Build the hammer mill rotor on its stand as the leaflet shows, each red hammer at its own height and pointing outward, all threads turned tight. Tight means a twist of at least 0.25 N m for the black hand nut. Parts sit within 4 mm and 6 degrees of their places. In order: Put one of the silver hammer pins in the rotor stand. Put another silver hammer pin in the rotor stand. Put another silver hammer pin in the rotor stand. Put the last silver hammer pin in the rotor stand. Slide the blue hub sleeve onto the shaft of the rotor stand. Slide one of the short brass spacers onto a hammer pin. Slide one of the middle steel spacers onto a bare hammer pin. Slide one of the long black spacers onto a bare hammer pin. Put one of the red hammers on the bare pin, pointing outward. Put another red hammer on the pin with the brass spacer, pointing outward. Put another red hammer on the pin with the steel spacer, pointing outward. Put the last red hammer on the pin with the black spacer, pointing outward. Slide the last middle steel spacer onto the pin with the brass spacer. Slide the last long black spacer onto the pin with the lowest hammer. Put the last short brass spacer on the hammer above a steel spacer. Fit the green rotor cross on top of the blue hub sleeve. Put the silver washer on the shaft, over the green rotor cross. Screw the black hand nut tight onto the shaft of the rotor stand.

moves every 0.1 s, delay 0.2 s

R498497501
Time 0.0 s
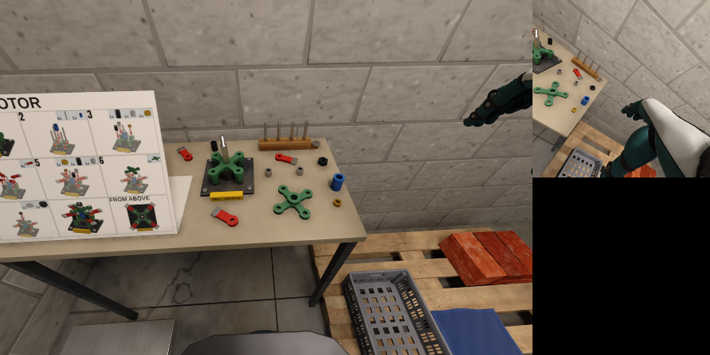C546 R586546312500600500496500600096t515488623i521606624m504606625r487607622l472604602e626541232

hold
R499497503501499500500
R501496507
R503496511502497500500e501510510
R506496514503496500500e501515515
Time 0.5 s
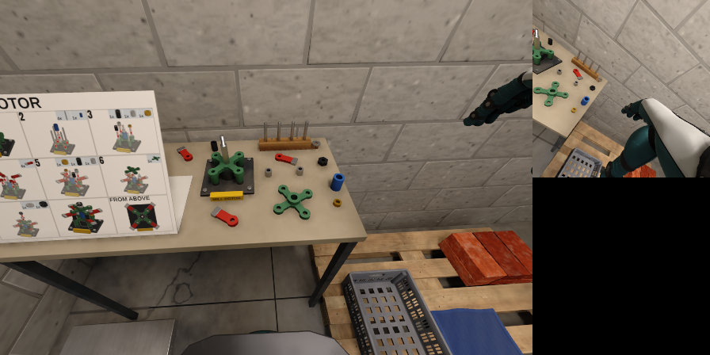C546 R587546313500600501495499600096t515488623i521606624m504606625r487607622l472604602e627542233

R507497518504495500500e501522521
R510499522504495500500e499524523
R511501525504495499500e498527527
R512504528504494499500e495529529
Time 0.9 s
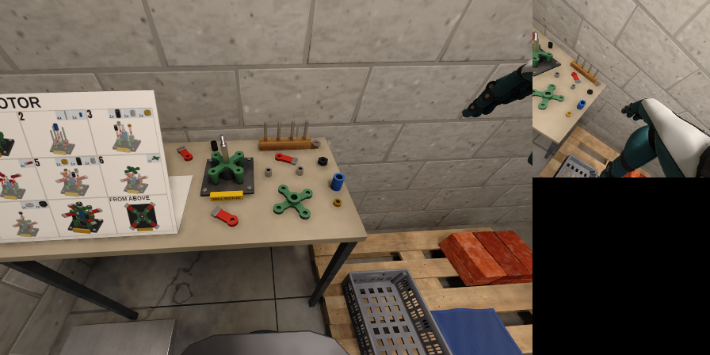C546 R590545319499600505490495599096t515488623i521606624m504606625r487607622l472604602e627547238

R512508530504494499500e493531531
R512512531503494500500
R510516532502493500500
R508521533501493499500
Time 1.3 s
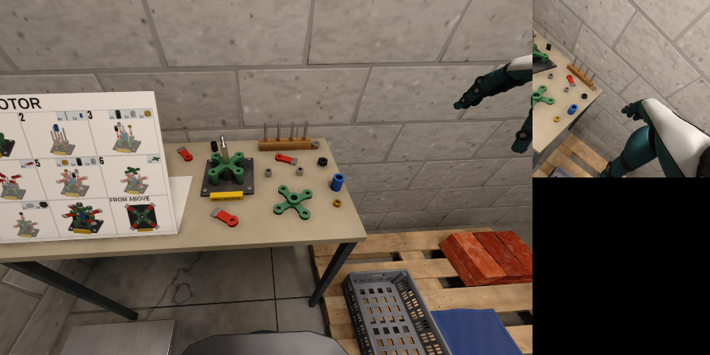C546 R596549331499599510482490598096t515488623i521606624m504606625r487607622l472604602e625559250

R505525533500493499500
R501529532500493499500
R497531529499493499500
R493533527498493498500
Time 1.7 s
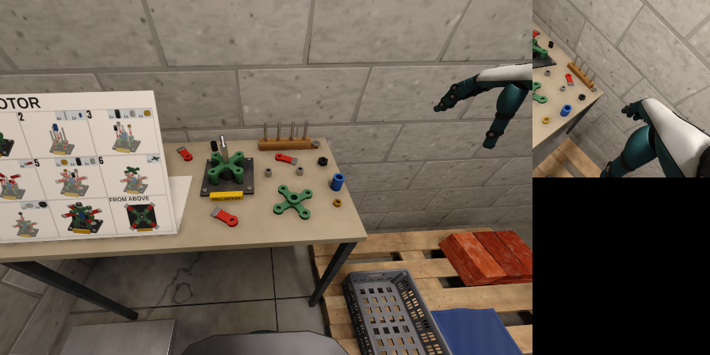C546 R599558344498599511472489595096t515488623i521606624m504606625r487607622l472604602e617573265

R490532525497493498500
R487531522496493498500
R485529519496493499500
R484526515497493499500
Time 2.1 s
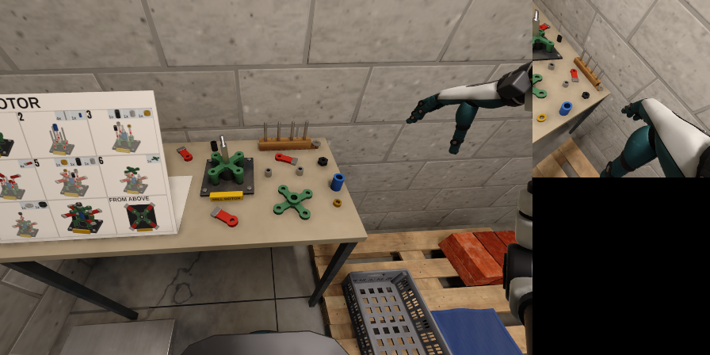C546 R597572355498600507462493592096t515488623i521606624m504606625r487607622l472604602e607584276

R485522512497494499500
R487518508497495499500
R489512506498496499500
R493508503
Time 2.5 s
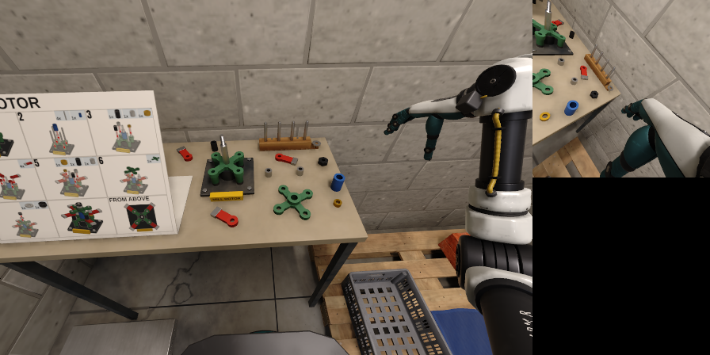C546 R591583361499600501454498589096t515488623i521606624m504606625r487607622l472604602e596590283

R496502501
hold
R499498499500499500500
hold
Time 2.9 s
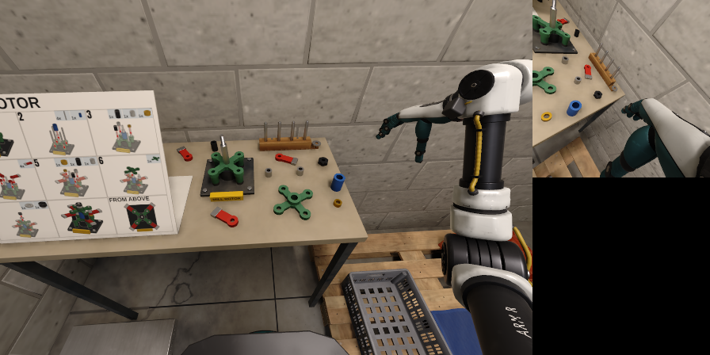C546 R589587363500600500451500587096t515488623i521606624m504606625r487607622l472604602e593592286

R499498499500500500500
R499497499
R499491498e500494499
R499483498e499485499
R499474498501500500500e497477499
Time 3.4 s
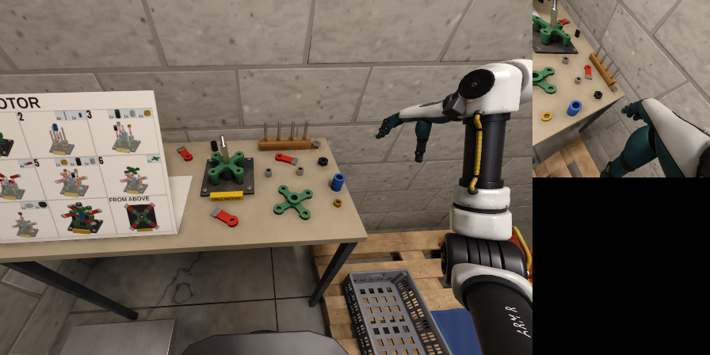C546 R589586363500600500451500587096t515488623i521606624m504606625r487607622l472604602e592592286

R498470498e496473501
R498472499e496474501
R499476500e496476500
R499480500e497478498
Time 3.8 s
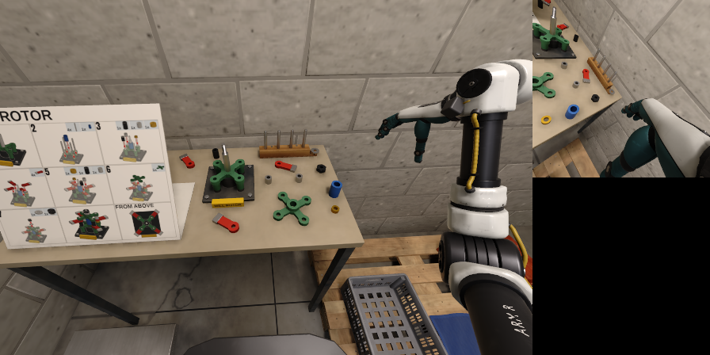C545 R589585365500600501451499587096t515488623i521606624m504606625r487607622l472604602e591591289

R499480499e497478498
R499480499e498478498
R499480499e497478498
R499482499e498479497
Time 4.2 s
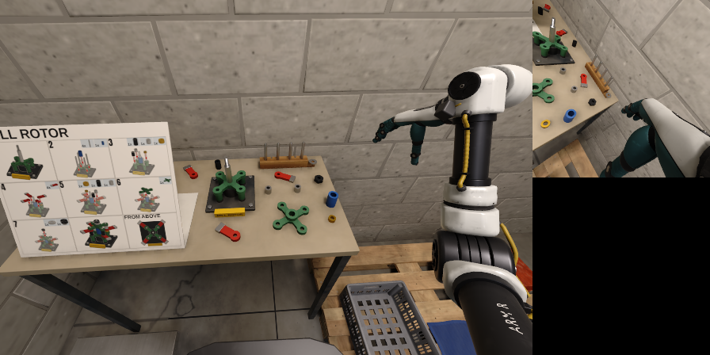C543 R589585369500600501451499587096t515488623i521606624m504606625r487607622l472604602e589591292

R498488499e499484496
R498496499
R499500499499500500500
hold
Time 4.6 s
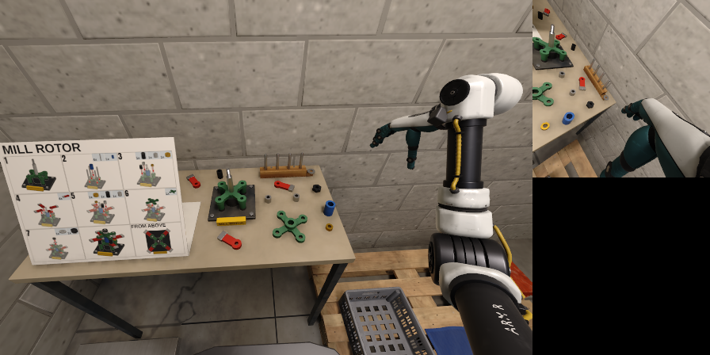C542 R589588371500600501451499587096t515488623i521606624m504606625r487607622l472604602e588592294

hold
hold
B500500501
B500500509
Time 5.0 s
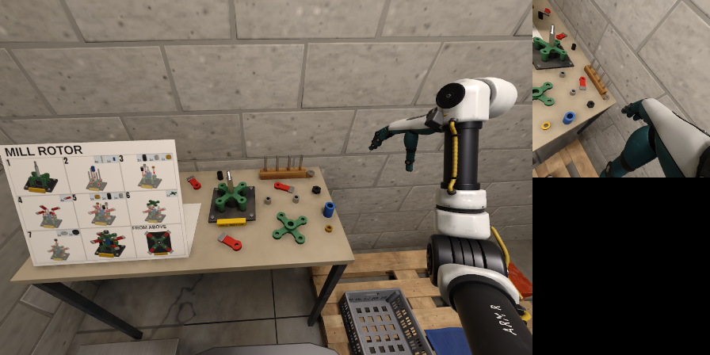C542 R589589371500600500451500587096t515488623i521606624m504606625r487607622l472604602e588593294

B500500524
B500500540
B500500554
B500500563
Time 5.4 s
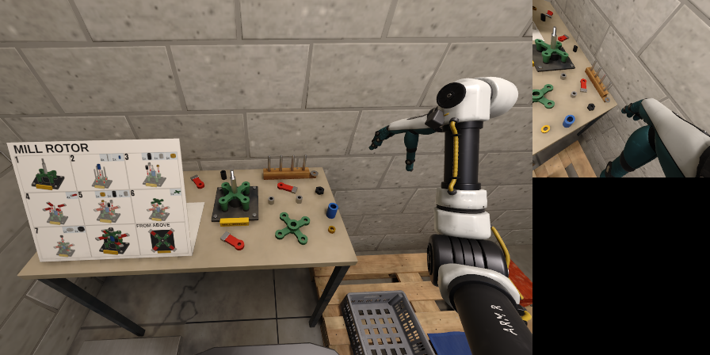C542 R589589371499600500451500587096t515488623i521606624m504606625r487607622l472604602e588593294

B500500567
B500500566
B500500560
B500500550
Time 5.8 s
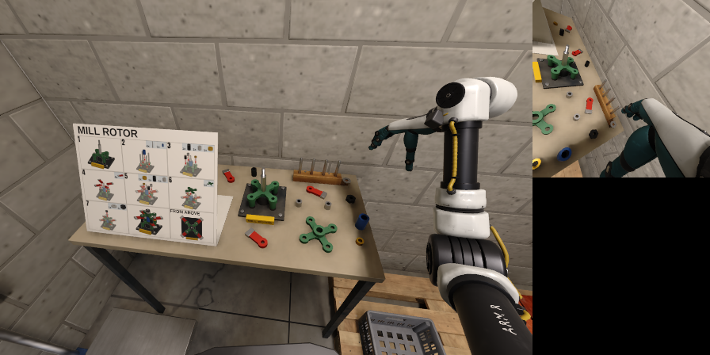C542 R588589371499600500451500587096t515488623i521606624m504606625r487607622l472604602e586592296

B500500535
B500500518
hold
hold
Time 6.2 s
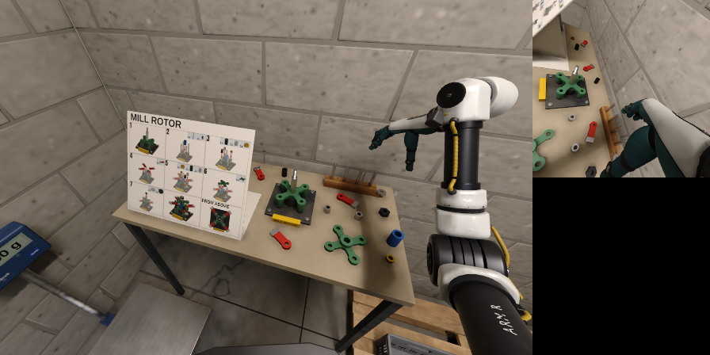C542 R589589371500600499451500587096t515488623i521606624m504606625r487607622l472604602e588592294

hold
hold
hold
hold
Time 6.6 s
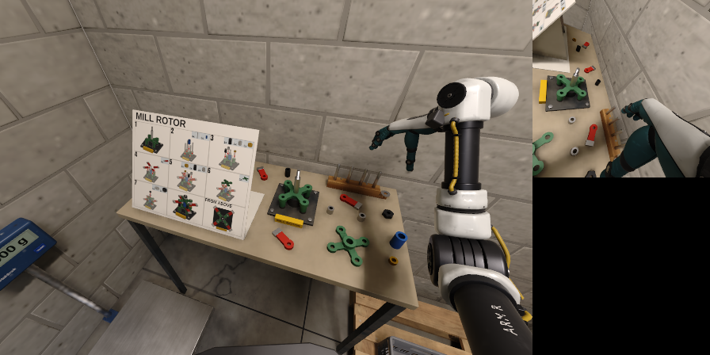C542 R589589371500600500451500587096t515488623i521606624m504606625r487607622l472604602e588592294

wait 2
Ri499500500m500491500r500498500
Ri497500500m500470494r500475500l501490505
Ri495500500m501447474r501445484l504460505
Ri495500500m502448453r502440459l507438484
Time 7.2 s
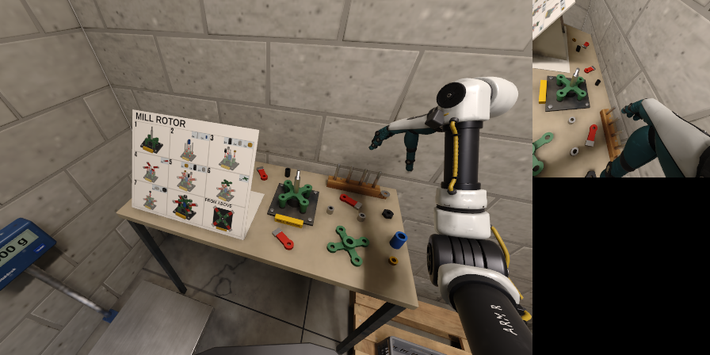C542 R589589371500600500451500587096t515488623i521606624m504605625r487606622l472604602e588592294

Rm502469456r502460446l506447457
Rm501490474l503474455
Rl500497472
Rm500499498l500500493
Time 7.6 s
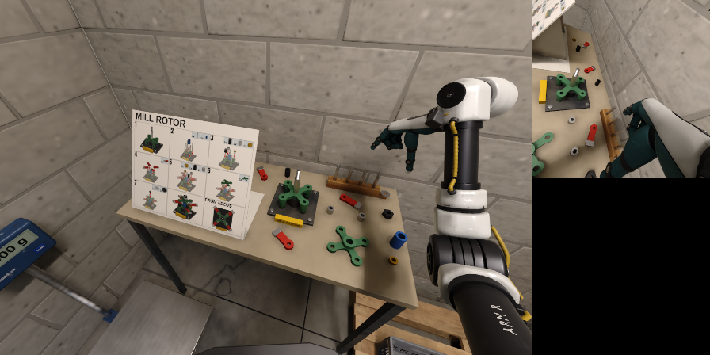C542 R589589371500600500451500587073t515488623i516605624m505548591r489546595l477551600e588592294

Rt500501501i500498501r500500499l501501496
R496502504500502500500t500512502i500483502
R493509512500505500500
R488518523500508500500t500514501i500487500l500500499
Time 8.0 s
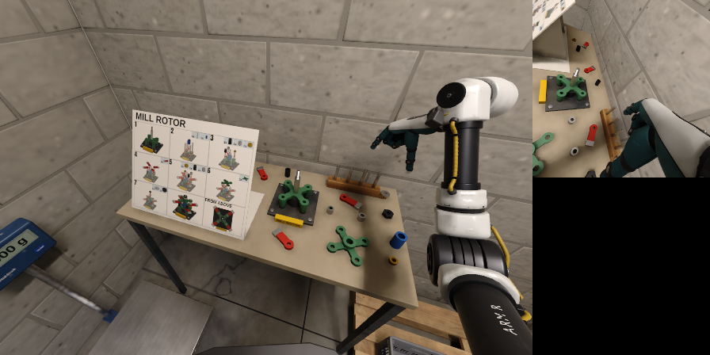C542 R589589371500600500451500587072t515488623i515605624m506543575r490540567l478538562e588592294

R483524532500512499500t500508500i500491499
R481528537501514499500i500489500
R480529538501515499500t500503498i500488500
R481530538501515499500t500509499i500489500
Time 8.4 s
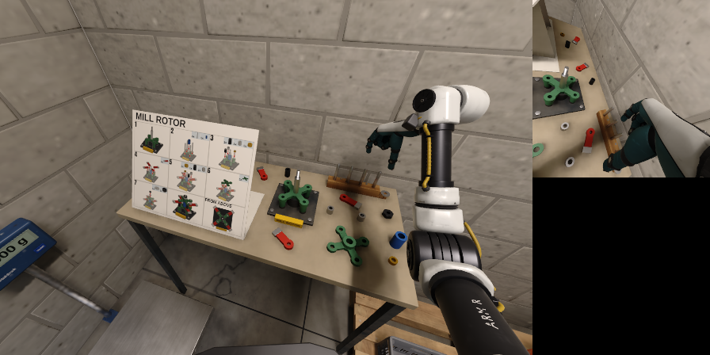C542 R585596380499600499461501592046t515504626i515587625m506543574r490540567l479539560e578595298

R481530538501515499500t500511500i500495500
R481529538501514499500t500512500i500496500
R481529537501514500500t500511500
R484524531501512499500t500503500i500493499m500501499r500500499
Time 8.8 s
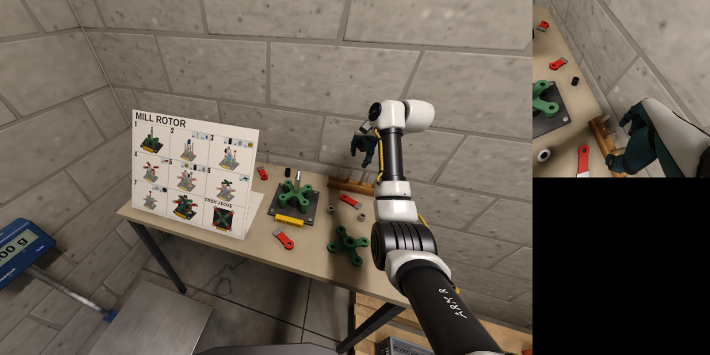C542 R578609396500600499480501598032t515511624i515574625m506543574r490540567l478539560e564594304

R488516522501509499500t501513498i502482496m500500497r500500497l501500498
R492508513501505499500t500503499i500496499m500501500r500500499l501500500
Rt501514498i501491498m500500499r500501498l500500498
R499499500501501500500t499496501i498511502m500500502r500501501l500500501
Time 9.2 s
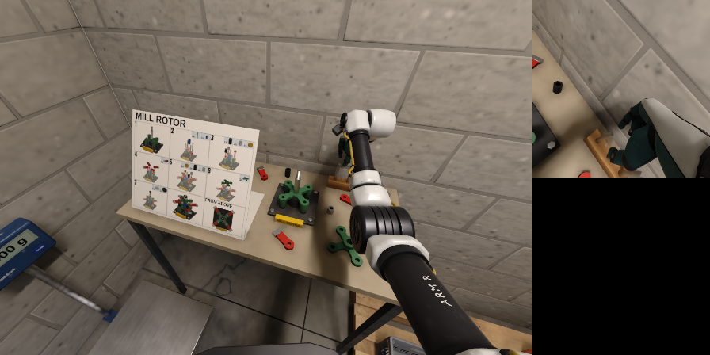C542 R571619408500600499496501600019t515521624i516566624m506544573r490540566l479539559e555588309

Ri499509502
hold
Rr500500501
Rt500499500
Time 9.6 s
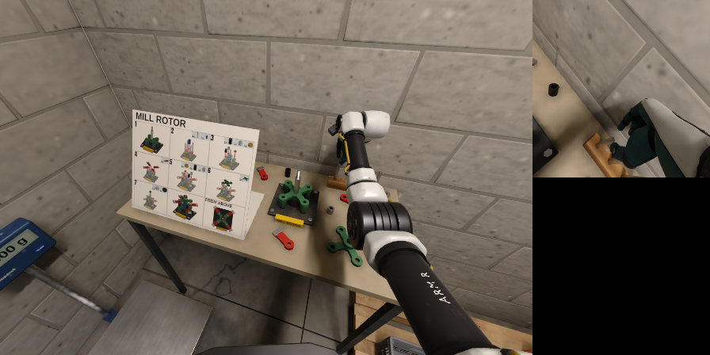C542 R571620410500600500498500600016t515525624i515568625m506543574r490540565l478539559e553586310

R499497498
R498496498
hold
hold
R499498498
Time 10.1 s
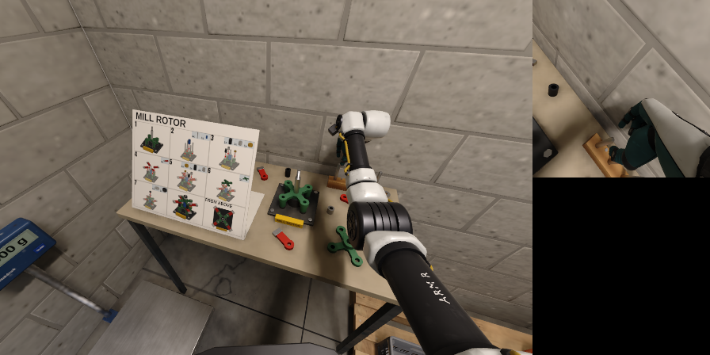C542 R571620410500600500498500600021t515522624i515572626m506543574r490540566l479539559e553587310

hold
R499499498t500505500i499495500
R500508499
R501518499i500494500
R501523498t500504500i500493500
R500520499t500504500i501493500
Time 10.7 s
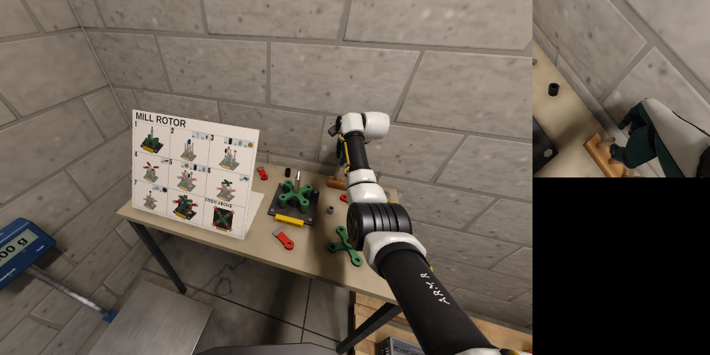C542 R571622410500600500498500600015t515526624i515568626m506543574r490540566l479539559e553587310

R499512499i501493500
Rt500504500i501493500
R499499498t500504500i501494500
Rt500504500i501493500
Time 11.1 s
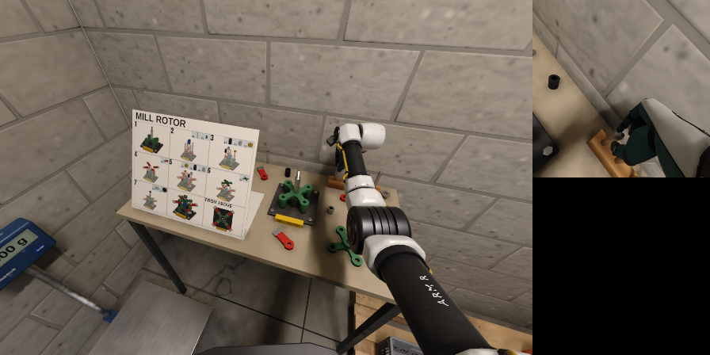C542 R571630410500600500498500600007t515530624i516560626m506543574r490540566l479539559e553589309

Rt500504500i501493499
Rt500503499i500495498
Rt501507498i501492497m500500497r500500497l500500498
Rt501508497i501493497l501500497
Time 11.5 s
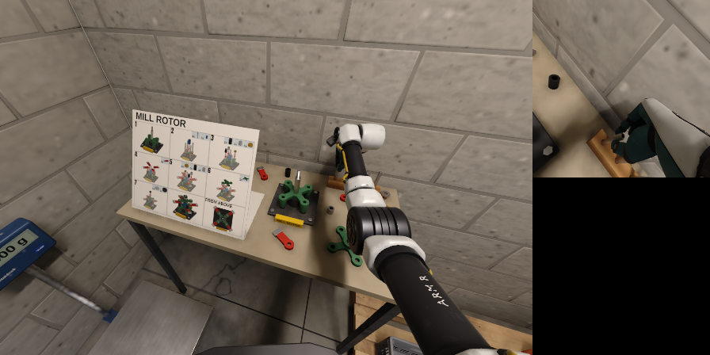C542 R571630410500600500498500600003t515532625i516555627m506543574r490540566l479539559e554589309

Rt501509497i501491497m500500497r500500497
R499493498t501509498m500500497r500500497l501501497
R499482498t501508498m500500497r500500497
R499471499
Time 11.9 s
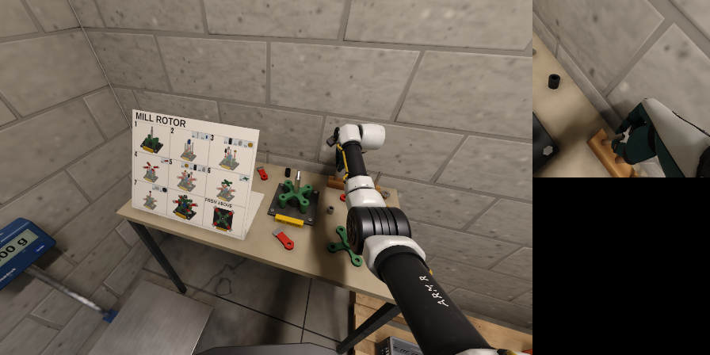C542 R571630410500600500498500600002t515532624i516555626m506543571r490540563l479539557e554589309

R498464499m500500497r500500497l500500498
R494463498
R484463495500499499500m500500497r500501498l500501498
R472469492500498499500
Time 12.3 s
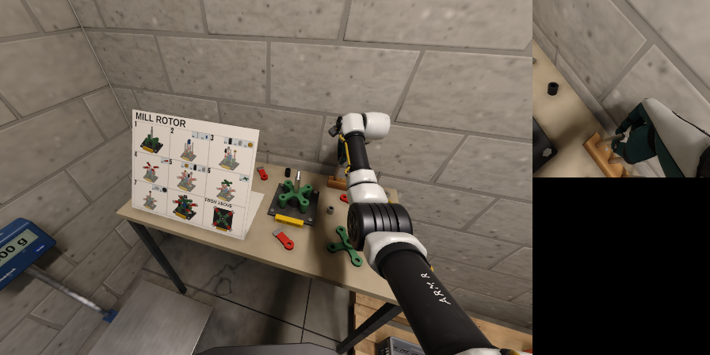C542 R571619410500600500499500600002t515532624i516555626m506544568r490540560l479540554e554587310

R460476489501496500500
R453486487501495500500m500501499r500501499
R450491486500495500500
R449494487500495500500
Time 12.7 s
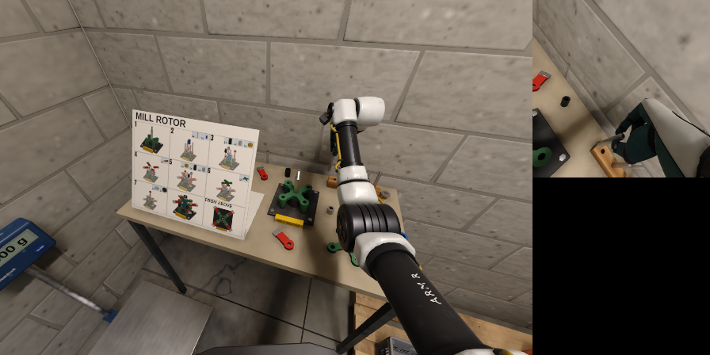C542 R559609407500600501495499600002t515532624i516555626m506544565r490541558l478541553e549588310

R450497487500495500500
R450500487500495500500
R450502486501495500500
R454503487501495501500
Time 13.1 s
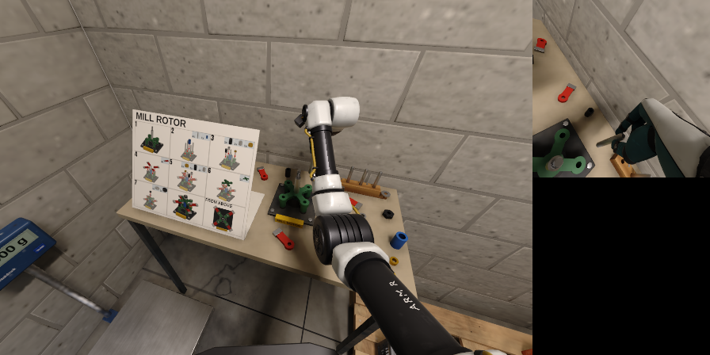C542 R539608402501600501488499599002t515532624i516555626m506545565r490542558l479541553e537593307

R463504489500496501500
R475503493
hold
R497498499
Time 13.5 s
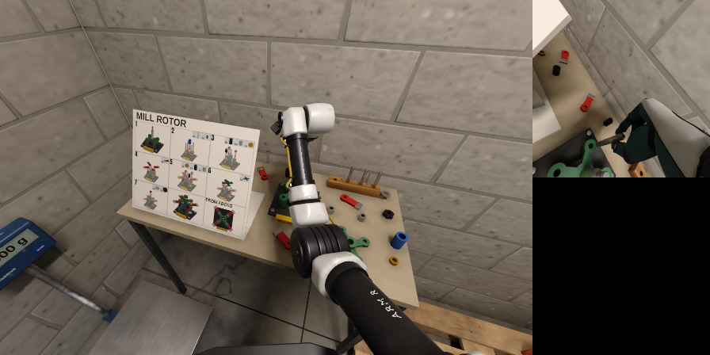C542 R523610398500600502482498598002t515532624i516555626m506545565r490542558l479541553e526597303

R499498499
hold
hold
hold
